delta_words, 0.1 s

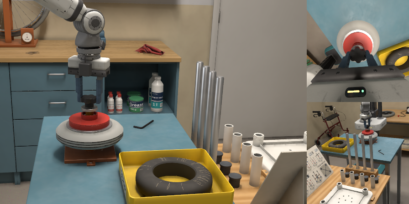R -174 362 1155, 0 100 0, 99 0 -17, 46. Base. Camera 534, 1 30 95, 100 -4 0

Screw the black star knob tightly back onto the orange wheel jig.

R right 0 cw 29 close 12
